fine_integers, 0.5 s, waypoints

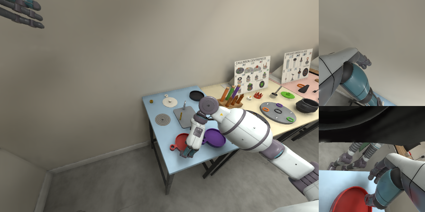R 420 -188 931, 14 24 -96, -88 48 -1, 42, tips 22 26 153, 34 89 155, 9 89 154. L 657 308 1469, 40 -79 -46, -76 -57 32, 119, tips 21 14 152, 30 -130 154, 6 -130 154. Base. Camera 152 -11 1516, 71 -10 -70, -13 -99 0
42034,-18828,93057,-14770,24818,1945,4228,2163,2649,15287,3390,8924,15454,872,8910,15443,65745,30842,146917,20673,-8002,9997,11900,2140,1352,15194,2992,-12957,15361,576,-13008,15449,0,0,0

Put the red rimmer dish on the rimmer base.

41862,-18603,92057,-14751,24813,1907,3446,2163,3149,15287,3390,8424,15454,872,8410,15443,65735,30792,146973,20664,-8005,10005,11900,2136,1349,15194,2992,-12955,15362,576,-13005,15449,23,36,7
